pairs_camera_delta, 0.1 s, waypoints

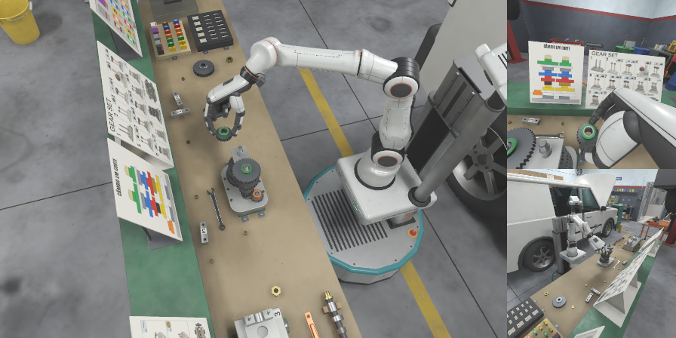R -100 -130 1295, -3 86 51, -100 -4 1, 28, tips 22 32 176, 22 100 178, 9 64 89, -14 61 79, -31 59 72. Base. Camera 2060, 1 -52 -85

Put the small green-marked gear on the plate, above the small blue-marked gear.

position x=+45 y=+20 z=-80 rotation rx=-0.3 ry=-0.6 rz=-1.8 grip=-15 thumb thumb_x=+1 thumb_y=+18 thumb_z=-4 index index_x=+2 index_y=-17 index_z=-4 middle middle_x=+0 middle_y=+0 middle_z=+0 ring ring_x=+0 ring_y=+0 ring_z=+0 little little_x=+1 little_y=-1 little_z=+1 | base forward=+0 left=+0 turn_left=+0.0
